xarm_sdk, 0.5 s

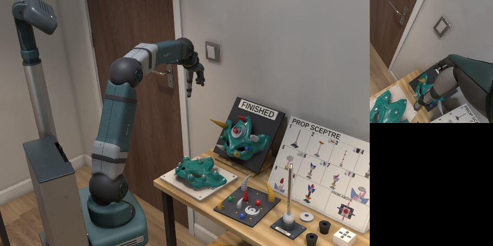R 559 373 1158, 0 1 -100, 82 57 0, 72, tips 15 -12 123, 15 105 124, 6 44 76. Base. Camera -229 -1191 1906, 38 81 -46, 89 -45 -6
arm.set_servo_cartesian([559.4, 373.4, 1157.8, -180.0, -0.5, 124.7])
arm.set_gripper_position(636)
arm.move_thumb(15.2, -12.2, 123.0)
arm.move_index(15.2, 105.2, 123.8)
arm.move_middle(6.2, 44.1, 76.4)
base.move(0.0, 0.0, 0.0)

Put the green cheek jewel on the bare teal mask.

arm.set_servo_cartesian([559.7, 340.7, 1137.8, -179.3, -0.4, 122.5])
arm.set_gripper_position(450)
arm.move_thumb(15.3, 0.0, 124.4)
arm.move_index(15.1, 86.9, 125.6)
arm.move_middle(6.6, 43.8, 74.6)
base.move(-0.2, 0.0, 0.0)
